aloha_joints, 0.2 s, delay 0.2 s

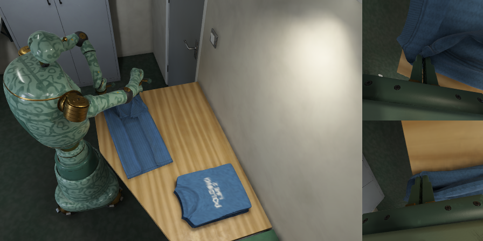R joints 69 -4 -85 41 95 -76 84, 554 30 21, 6 20 -98, -31 -93 -21, 3. L joints 91 13 -130 112 90 -78 112, 330 106 22, 6 19 -98, -29 -94 -20, 4. Torso joints 381. Base. Camera -190 -1143 1381, 46 44 -77, 74 -67 5
[1.590, 0.232, -2.265, 1.950, 1.579, -1.366, 1.951, 0.04, 1.212, -0.062, -1.490, 0.718, 1.666, -1.325, 1.468, 0.02, 0.381, 0.000, 0.000, 0.000]

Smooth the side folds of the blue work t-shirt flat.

[1.596, 0.251, -2.268, 1.958, 1.576, -1.363, 1.939, 0.22, 1.217, -0.100, -1.481, 0.660, 1.671, -1.325, 1.445, 0.22, 0.381, 0.000, 0.000, 0.000]
